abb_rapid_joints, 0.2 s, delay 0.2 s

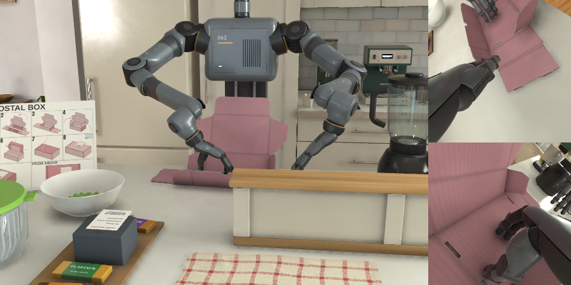R joints 55 43 -72 89 100 -51 -58, 524 -36 934, 1 0 -100, -17 98 0, 58, tips 18 9 124, 27 83 124, 6 84 124, -16 85 121. L joints 41 51 -38 76 82 -80 -65, 600 323 989, -3 28 -96, -10 95 28, 28, tips 57 -103 74, 33 -143 96, 6 -153 101, -22 -145 96. Torso joints 812. Base. Camera 2123 259 1515, -95 -17 -27, -18 98 -2
T_ROB_R: MoveAbsJ [55.0,42.9,-71.7,88.7,99.7,-51.5,-58.2], vmax, fine, tool0;
T_ROB_R: g_MoveTo 58.1;
T_ROB_R: Set_thumb [17.6,9.1,123.5];
T_ROB_R: Set_index [26.9,83.4,124.2];
T_ROB_R: Set_middle [5.6,83.9,124.1];
T_ROB_R: Set_ring [-16.0,84.8,121.0];
T_ROB_L: MoveAbsJ [41.2,51.4,-37.8,75.5,82.4,-80.3,-64.6], vmax, fine, tool0;
T_ROB_L: g_MoveTo 28.3;
T_ROB_L: Set_thumb [57.4,-103.1,74.4];
T_ROB_L: Set_index [33.3,-142.6,96.5];
T_ROB_L: Set_middle [5.6,-153.2,101.3];
T_ROB_L: Set_ring [-22.0,-145.2,96.3];
Set_torso [812.4];
Set_base [0.0,0.0,0.0];

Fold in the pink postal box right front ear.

T_ROB_R: MoveAbsJ [54.0,42.2,-71.4,86.9,100.7,-51.4,-60.5], vmax, fine, tool0;
T_ROB_R: g_MoveTo 57.9;
T_ROB_R: Set_thumb [17.2,9.7,124.2];
T_ROB_R: Set_index [26.7,83.9,124.3];
T_ROB_R: Set_middle [5.6,83.4,124.3];
T_ROB_R: Set_ring [-16.3,84.7,120.9];
T_ROB_L: MoveAbsJ [50.2,41.5,-40.0,53.3,81.9,-78.8,-74.7], vmax, fine, tool0;
T_ROB_L: g_MoveTo 28.1;
T_ROB_L: Set_index [33.4,-142.5,96.1];
T_ROB_L: Set_middle [5.6,-153.3,101.1];
T_ROB_L: Set_ring [-21.9,-146.5,95.3];
